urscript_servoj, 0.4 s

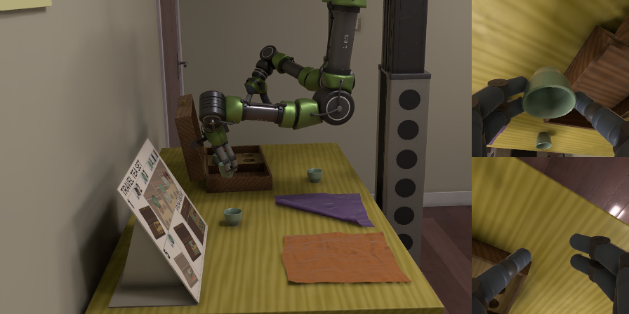R joints 46 -8 115 45 -100 108, 367 -390 136, 2 8 -100, -78 -62 -7, 39, tips 0 -29 145, 12 28 146, -12 28 146. L joints 14 0 99 51 -100 119, 428 194 108, -24 -26 -93, 47 -87 12, 42, tips 0 30 145, 12 -30 147, -12 -29 147. Torso joints 727. Base. Camera 236 1889 619, 9 -96 -27, -100 -9 -3
servoj([0.7964, -0.1389, 2.0002, 0.7820, -1.7533, 1.8807]) # right
rq_move(175) # right
set_thumb([0.000, -0.029, 0.145]) # right
set_index([0.012, 0.028, 0.146]) # right
set_middle([-0.012, 0.028, 0.146]) # right
servoj([0.2498, -0.0078, 1.7306, 0.8923, -1.7420, 2.0726]) # left
rq_move(169) # left
set_thumb([0.000, 0.030, 0.145]) # left
set_index([0.012, -0.030, 0.147]) # left
set_middle([-0.012, -0.029, 0.147]) # left
set_torso([0.727])
set_base([0.000, 0.000, 0.0000])

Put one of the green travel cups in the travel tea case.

servoj([0.7944, -0.1375, 1.9981, 0.7812, -1.7517, 1.8816]) # right
set_index([0.012, 0.028, 0.147]) # right
servoj([-0.1198, -0.1034, 1.8476, 0.8647, -1.5531, 2.2724]) # left
rq_move(199) # left
set_thumb([0.000, 0.018, 0.143]) # left
set_index([0.012, -0.019, 0.144]) # left
set_middle([-0.012, -0.019, 0.144]) # left
set_base([0.000, 0.000, -0.0001])
